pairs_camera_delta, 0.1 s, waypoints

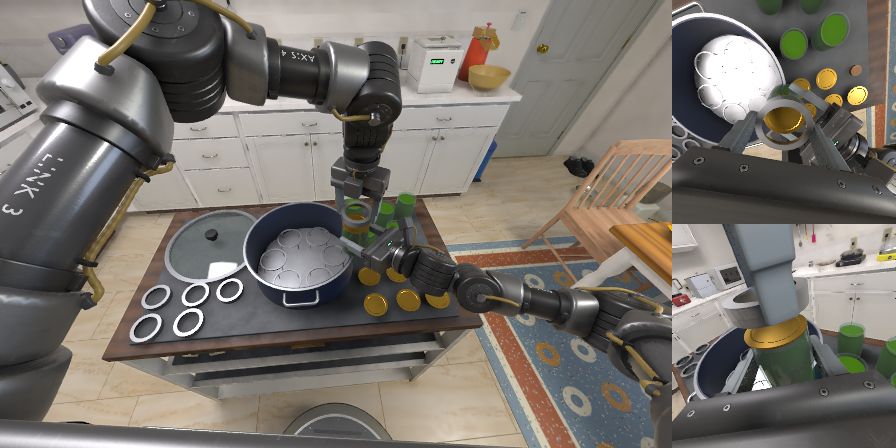R 49 24 621, -70 -36 62, 70 -53 48, 68. L 48 -28 564, 0 68 74, 90 33 -30, 72. Camera 684, 0 -68 -73

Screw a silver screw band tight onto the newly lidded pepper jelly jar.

R: position x=+0 y=-1 z=-1 rotation rx=+0.1 ry=-0.1 rz=+0.1 grip=-10 | L: position x=+0 y=+17 z=+18 rotation rx=+0.1 ry=+0.0 rz=-0.1 grip=-10
